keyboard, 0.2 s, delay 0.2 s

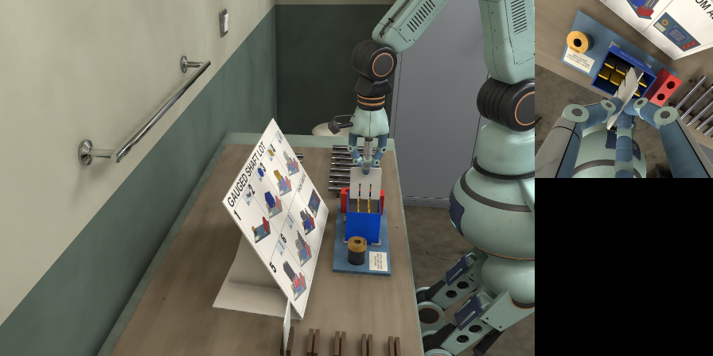R 216 541 1050, 0 100 0, 16 0 99, 0, tips 0 -10 147, 5 4 146, -6 4 146. Base. Camera 750, -1 47 88, 100 3 0

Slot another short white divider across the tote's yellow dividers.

> d1 f12
